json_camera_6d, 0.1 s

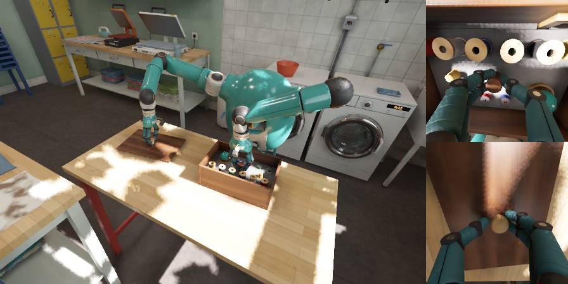R -318 -11 1100, -5 84 53, -31 49 -81, 28, tips 0 -23 146, 12 22 147, -12 22 147. L 114 102 882, 5 83 55, -90 -21 39, 6, tips 0 12 145, 12 -10 146, -12 -12 146. Base. Camera 679, 3 -81 -58
{"right": {"position": [-0.318, -0.011, 1.100], "rotation": [0.949, 0.208, -0.236, -0.310, 0.494, -0.812], "gripper": 0.028, "thumb": [0.000, -0.023, 0.146], "index": [0.012, 0.022, 0.147], "middle": [-0.012, 0.022, 0.147]}, "left": {"position": [0.114, 0.102, 0.882], "rotation": [-0.444, 0.510, -0.737, -0.895, -0.209, 0.394], "gripper": 0.006, "thumb": [0.000, 0.012, 0.145], "index": [0.012, -0.010, 0.146], "middle": [-0.012, -0.012, 0.146]}, "base": [0.000, 0.000, 0.000]}

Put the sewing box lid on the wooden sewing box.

{"right": {"position": [-0.318, -0.010, 1.101], "rotation": [0.948, 0.210, -0.237, -0.312, 0.494, -0.811], "gripper": 0.018, "thumb": [0.000, -0.017, 0.146], "index": [0.012, 0.016, 0.147], "middle": [-0.012, 0.016, 0.147]}, "left": {"position": [0.114, 0.104, 0.883], "rotation": [-0.444, 0.511, -0.736, -0.895, -0.209, 0.395], "gripper": 0.009, "thumb": [0.000, 0.014, 0.145], "index": [0.012, -0.012, 0.146], "middle": [-0.012, -0.014, 0.146]}, "base": [0.000, 0.000, 0.000]}
